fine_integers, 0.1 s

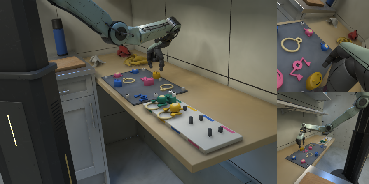R 653 -265 73, 0 0 -100, 59 81 0, 44, tips 20 13 149, 19 99 150, 8 52 90, -13 49 79. Base. Camera -778 -619 493, 89 29 -36, 28 -96 -8
65286,-26519,7282,-9763,-29829,34,4389,1956,1288,14873,1905,9925,14968,798,5250,8959,-1325,4881,7927,0,0,0

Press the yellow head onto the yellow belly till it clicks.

65355,-26453,6667,-9774,-29827,41,4408,1952,1284,14873,1952,9978,14979,799,5250,8969,-1327,4887,7858,5,0,-1
